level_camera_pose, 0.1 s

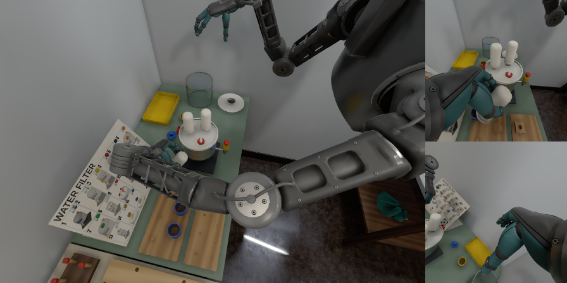R 11 384 774, -25 97 -4, -95 -25 -16, 96, tips 15 -12 123, 21 106 124, 4 106 125, -13 107 122. L -106 625 348, 57 82 -6, 11 -14 -98, 38, tips 15 -20 124, 23 -74 125, 6 -73 125, -10 -43 56. Base. Camera 1638, 3 82 57, 100 -3 0
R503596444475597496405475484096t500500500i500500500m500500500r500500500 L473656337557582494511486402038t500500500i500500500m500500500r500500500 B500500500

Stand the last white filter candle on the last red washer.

L476652341565575506522489403024t501483496i499510498m500510497
